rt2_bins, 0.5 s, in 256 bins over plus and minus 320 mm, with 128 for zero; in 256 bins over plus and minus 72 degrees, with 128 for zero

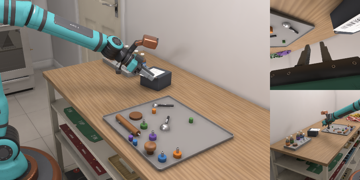R 746 -35 112, 74 -30 -60, 37 93 0, 28. Base. Camera 275 -1255 680, 28 86 -44, 95 -30 0

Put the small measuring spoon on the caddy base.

0 132 102 114 129 130 131 190 128 128 128
